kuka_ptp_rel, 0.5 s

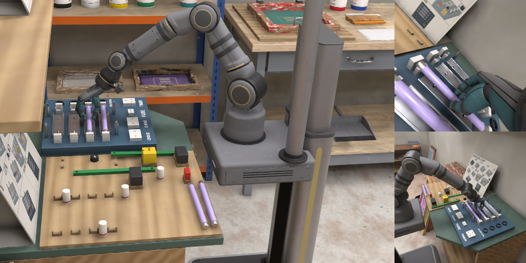R joints 37 29 20 101 14 17 -35, 554 -135 62, 0 0 -100, 100 0 0, 15, tips 13 26 105, 18 54 106, 3 54 105. Torso joints 524. Base. Camera 558 1709 969, -18 -87 -46, -98 17 5

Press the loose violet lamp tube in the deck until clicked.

PTP_REL {A1 -0.01, A2 0.36, A3 0.07, A4 0.17, A5 0.01, A6 -0.52, A7 -0.11}
GRIP(20.7)
SET_index({index_x 0.0, index_y -0.2, index_z -0.1})
